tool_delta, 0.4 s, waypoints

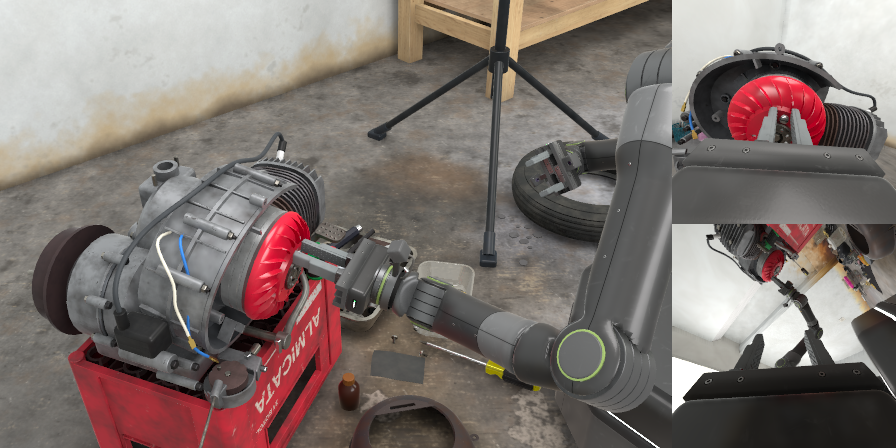R 391 802 1279, -63 -23 -74, 38 74 -56, 58. L -76 672 876, -90 -19 39, 41 -7 91, 19. Camera 1117, -2 58 82, 100 4 0

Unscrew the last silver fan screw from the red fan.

R500500500 L497507500500500600489
